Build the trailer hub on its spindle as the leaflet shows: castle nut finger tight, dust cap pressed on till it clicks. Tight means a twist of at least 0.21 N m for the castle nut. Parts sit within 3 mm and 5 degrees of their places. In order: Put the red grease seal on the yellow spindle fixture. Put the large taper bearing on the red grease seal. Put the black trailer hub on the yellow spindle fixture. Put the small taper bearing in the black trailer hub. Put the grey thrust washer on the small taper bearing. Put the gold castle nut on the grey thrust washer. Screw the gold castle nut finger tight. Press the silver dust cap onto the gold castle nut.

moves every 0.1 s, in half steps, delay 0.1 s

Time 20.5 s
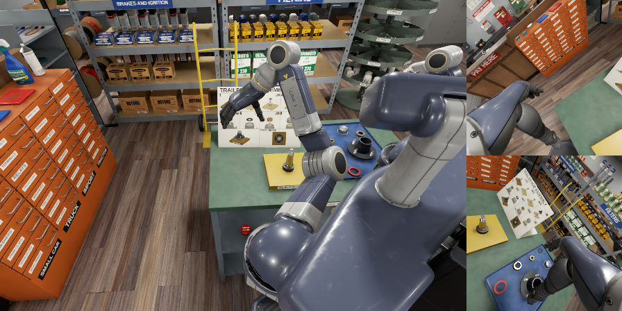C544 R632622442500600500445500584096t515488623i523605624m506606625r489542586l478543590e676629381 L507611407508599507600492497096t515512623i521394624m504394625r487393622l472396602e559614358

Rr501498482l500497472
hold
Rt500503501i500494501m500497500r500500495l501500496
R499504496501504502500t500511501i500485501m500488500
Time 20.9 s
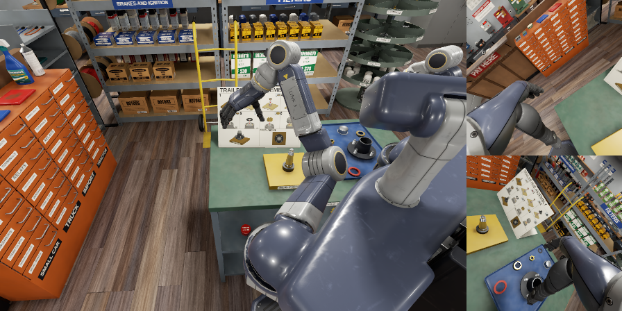C544 R632622442500600500445500584096t515488623i523604625m506606625r490540568l478540562e676629381 L507611407508599507600492497096t515512623i521394624m504394625r487393622l472396602e559614358

R500510494499510504500t500511501i501486501m500488500
R502522491500520506500t500512500i501489500m500488500
R504534491499530511500t500510500i500496500m500494500
R505546488498542515500t500505500i500497500m500495500
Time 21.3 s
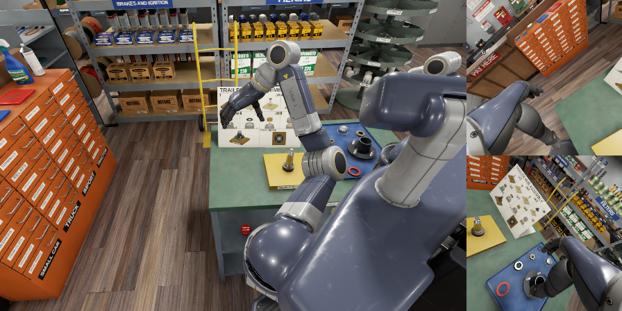C544 R633627441494600499458498591071t515503624i524588626m506591625r490540566l479539560e676635377 L507611407508599507600492497096t515512623i521394624m504394625r487393622l472396602e559614358

R504556486499552517500i500501500m500499500
R503564482497556520500t500508500i500496500m500496500r500501499l500500499e484578467
R503566482498558521500t500502500i500499500m500498500r500501500e473586472
R504568484497560520500t500508500i500496500m500495500r500500499e459592481
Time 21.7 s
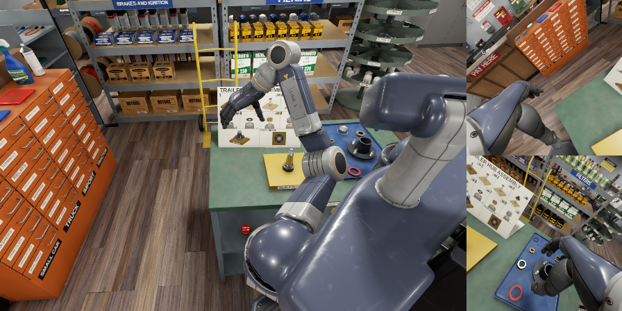C544 R633641439480598503500497600062t515510624i524585626m506587625r490540566l479539559e673651369 L507611407508599507600492497096t515512623i521394624m504394625r487393622l472396602e559614358

R505570482496562516500t500498500i500501500m500499500r500500501e455584480
R501570483493562504500e468554482
R499568484488560493500e482526497
R499566484485560485500t500498500e487512514
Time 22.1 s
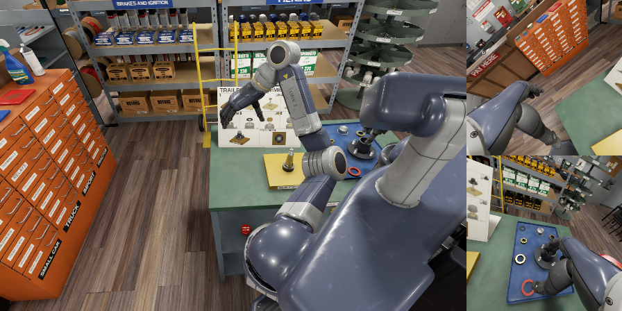C544 R634657436478597508546503589063t515508624i524586626m506586625r490540566l478539559e665664366 L507611407508599507600492497096t515512623i521394624m504394625r487393622l472396602e559614358

R498566486487560483500e493502521
R497564488487558483500e528452523
R497562488485556484500e559394533
R502556487488550487500e550384542
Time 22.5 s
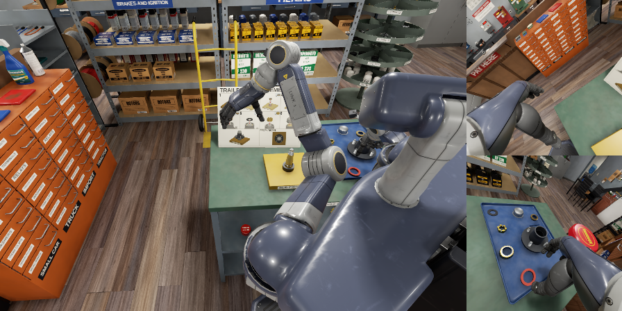C544 R634671433492600505577503564063t515508625i524586626m506586625r490540566l478539559e667661369 L507611407508599507600492497096t515512623i521394624m504394625r487393622l472396602e559614358

R503552489491540490500e525408543
R500554494494524493500e511442530
R499556496497512497500e507462517
R499544496e504476507
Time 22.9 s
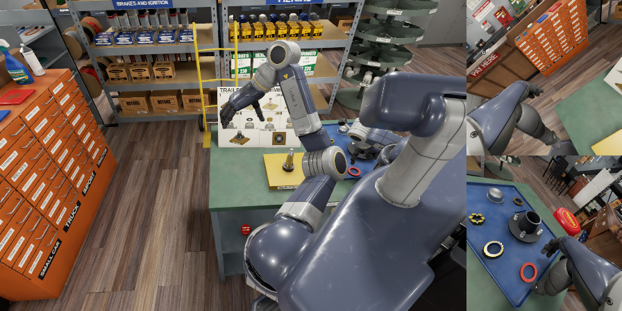C544 R635684432500600500591500542064t515508625i524586626m506586625r490540566l478539559e674641377 L507611407508599507600492497096t515512623i521394624m504394625r487393622l472396602e559614358

R499526496e502488501
R499512496e501492502
hold
R499498498500500500500
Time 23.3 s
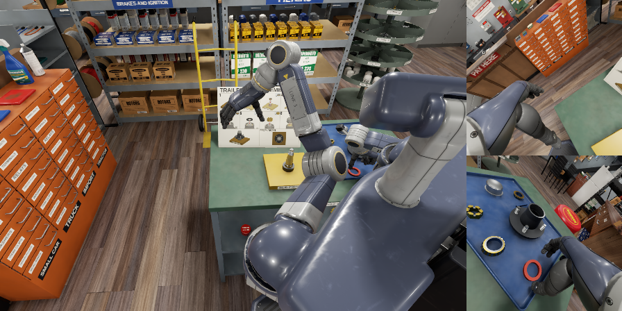C544 R635689432500600500591500541064t515508625i524586626m506586625r490540566l478539559e675637378 L507611407508599507600493497096t515512623i521394624m504394625r487393622l472396602e559614358

R499498498
hold
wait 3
R499496496
hold
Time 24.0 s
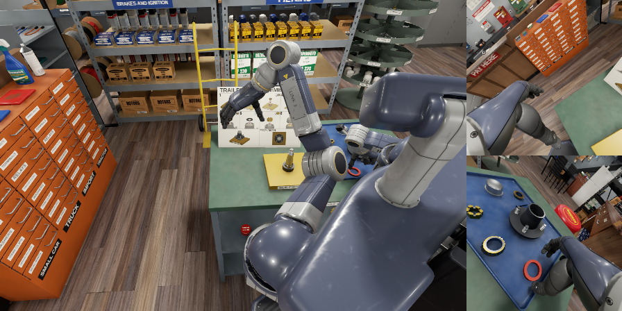C544 R635689432500600500591500541064t515508625i524586626m506586625r490540566l478539559e675637378 L507611407508599507600492497096t515512623i521394624m504394625r487393622l472396602e559614358

R499498496
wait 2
R499508498e501496502
R501522498e502490501
R502534499e502486506
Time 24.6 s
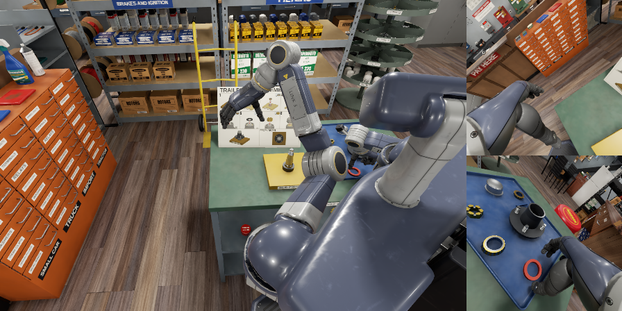C544 R634690431500600500591500541064t515508625i524586626m506586625r490540566l478539559e675637378 L507611407508599507600492497096t515512623i521394624m504394625r487393622l472396602e559614358

R502540499e499484511
R502536499e499484511
R499524498t500504500i500497500m500496500e498490509
R499512496i500496500m500495500e498488509
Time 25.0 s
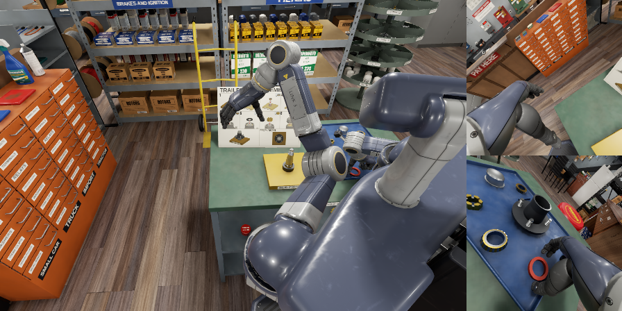C544 R635699432500600500591500541063t515508625i524586626m506586625r490540566l478539559e675633381 L507611407508599507600492498096t515512623i521394624m504394625r487393622l472396602e559614358

R499504498t500504500i500496500m500495500e500484508
R499504496t500504500i500496500m500495500
Rt500504500i500495500m500495500
Ri500495500m500495500
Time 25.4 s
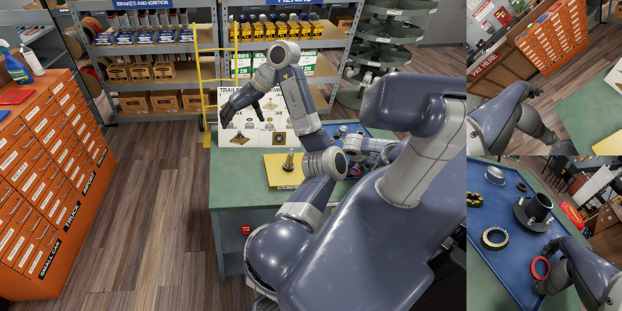C544 R635700432500600500591500541056t515510624i524582626m506581625r490540566l478539559e675631382 L507611406508599507600492497096t515512623i521394624m504394625r487393622l472396602e559614358

Rt500505500i500495500m500495500
Ri500495500m500495500
Rt500505500i500495500m500495500
Rt500501500i500494500m501500500
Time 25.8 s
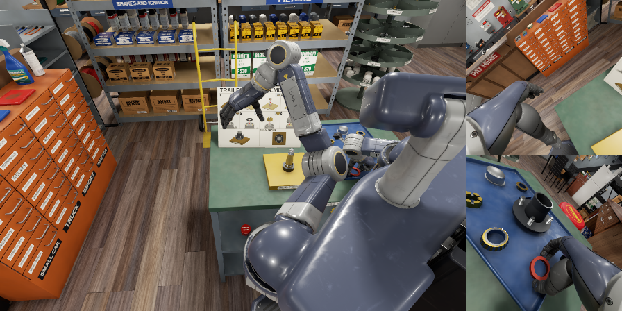C544 R635700432500600501591500541051t515512625i524579626m506576625r490540566l478539559e675631381 L507611407508599507600492497096t515512623i521394624m504394625r487393622l472396602e559614358

Ri500494500m500501500
Ri500494500
Ri499493500
R497504497t500501500i499493499
Rt500502500i499497499m500499500
Rt500506500i500496499m500498500r500500498l500500499
